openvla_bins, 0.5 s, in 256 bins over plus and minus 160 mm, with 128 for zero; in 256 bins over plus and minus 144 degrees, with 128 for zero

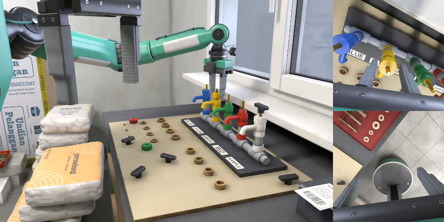R -73 -34 331, 1 96 28, -41 26 -87, 110. L 189 -71 1060, 2 96 28, 52 23 -82, 43. Base. Camera 403, -2 -96 -28

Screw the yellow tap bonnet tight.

128 128 128 128 128 128 255 128 128 128 127 74 112 100 128 128 128
